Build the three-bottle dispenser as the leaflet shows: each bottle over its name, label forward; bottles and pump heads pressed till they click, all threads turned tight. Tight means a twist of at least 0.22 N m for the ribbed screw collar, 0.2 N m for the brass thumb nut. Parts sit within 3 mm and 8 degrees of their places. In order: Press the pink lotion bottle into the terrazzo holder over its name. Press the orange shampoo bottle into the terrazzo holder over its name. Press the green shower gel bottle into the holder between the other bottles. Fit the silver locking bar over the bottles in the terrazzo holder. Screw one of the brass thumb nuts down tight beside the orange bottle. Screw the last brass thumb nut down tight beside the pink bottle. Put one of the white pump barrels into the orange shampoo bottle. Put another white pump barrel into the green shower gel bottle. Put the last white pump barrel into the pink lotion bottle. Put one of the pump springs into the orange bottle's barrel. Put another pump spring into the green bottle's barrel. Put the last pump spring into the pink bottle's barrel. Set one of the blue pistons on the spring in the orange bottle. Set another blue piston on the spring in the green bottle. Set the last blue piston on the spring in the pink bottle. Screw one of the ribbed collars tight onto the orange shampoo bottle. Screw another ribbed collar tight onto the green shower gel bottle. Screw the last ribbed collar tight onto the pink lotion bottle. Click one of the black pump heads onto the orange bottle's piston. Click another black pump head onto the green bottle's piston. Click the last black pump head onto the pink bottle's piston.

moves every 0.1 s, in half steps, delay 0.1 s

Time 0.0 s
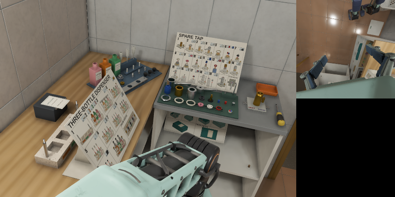C535 R528659331500600500401500484138e481556265

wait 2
B501499501
B501497502
B502495503
B503493504
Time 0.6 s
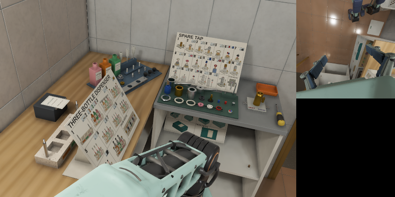C535 R528659332500600500401500483138e482556265

B504492505
B504491506
B505490506
B505488507
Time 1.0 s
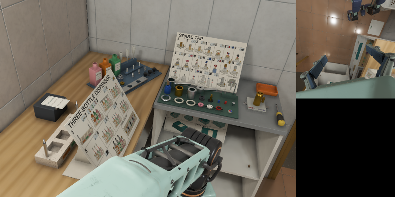C535 R530659335500600500402500481138e484556268

B506486509
B507485510
B508484510
B508483511
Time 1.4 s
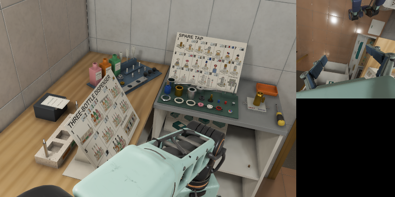C535 R533659342500600500402500478138e490556273

B509481512
B509480513
B510479514
B511477515
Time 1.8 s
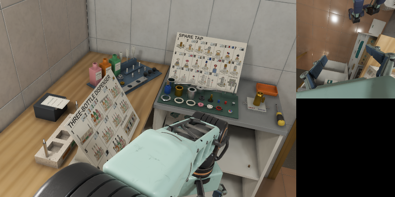C535 R536659349500600500403500475138e495556278

B512475515
B512475516
B512474517
B513473518
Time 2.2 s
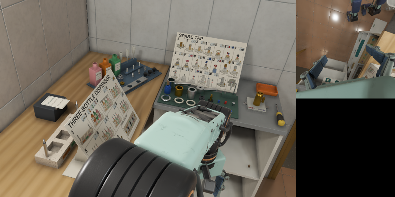C535 R541659359500600500404500471138e502556286

B513471518
B514470518
B515469519
B515468521
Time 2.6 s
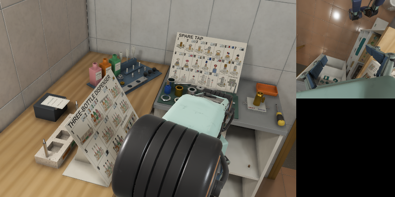C535 R545659371500600500406500465138e510556296

B515468521
B516467521
B517466522
B517465523
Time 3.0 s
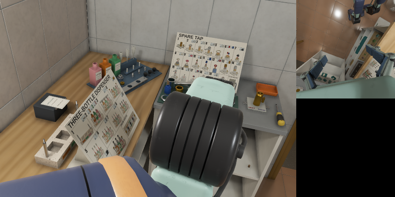C535 R549659386500600500409500459138e519556308

B517464523
B517463523
B518463524
B518462524
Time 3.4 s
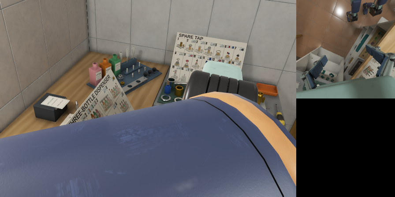C535 R552659402500600500412500453138e528556322

B518462524
B518462525
B519461525
B519460525
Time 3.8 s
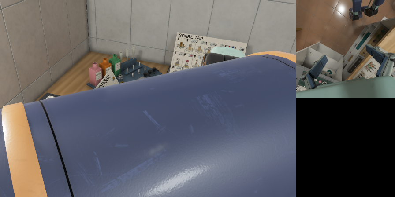C535 R555659421500600500416500446138e538556342

B519460526
B519461526
B520460526
B520459525
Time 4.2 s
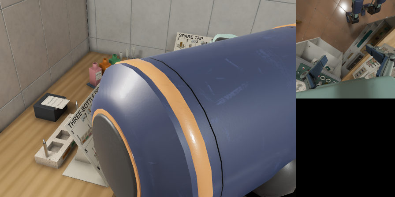C535 R555659439500600500421500439138e545556359

B519459525
B519460526
B520460527
B520460526
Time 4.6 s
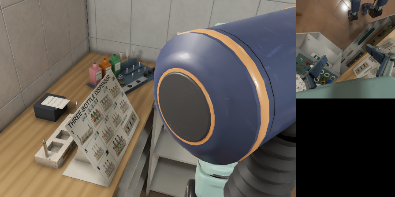C535 R555659455500600500425500434138e550556372

B519459526
B519459526
B519461525
B519461525
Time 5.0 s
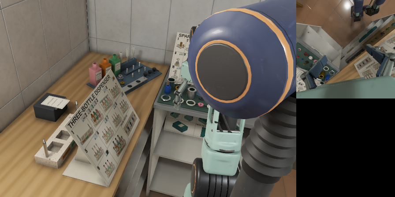C535 R553659474500600500431500428138e555556390

B519461525
B519461525
B519461525
B518463524
